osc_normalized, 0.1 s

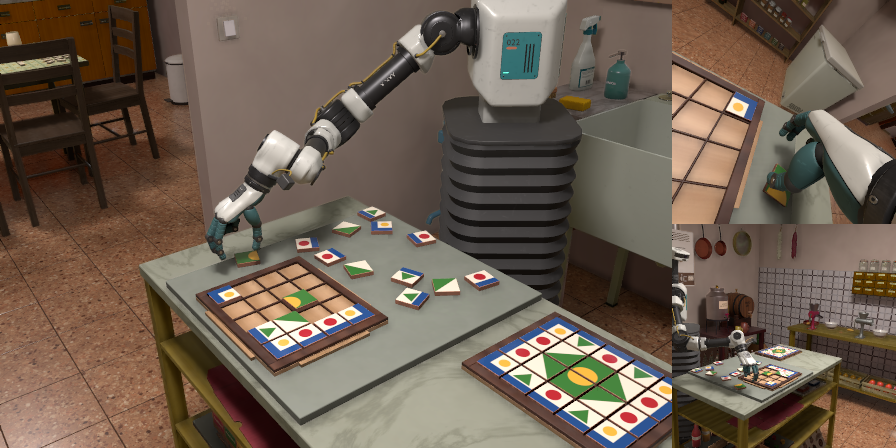R 433 -624 78, 0 -1 -100, 46 -89 1, 60, tips 15 9 124, 24 84 126, 7 85 125, -10 40 66, -21 39 60. Base. Camera 1665 -304 751, -89 -8 -45, -7 100 -3

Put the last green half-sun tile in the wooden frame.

[-0.062, 0.007, -0.028, -0.003, -0.001, -0.043, -0.25, 0.000, 0.000, 0.000, 0.000, 0.000, 0.000, 0.000, 0.000, 0.000, 0.000, 0.000, 0.000, 0.000, 0.000, 0.000, 0.000, 0.000, 0.000]
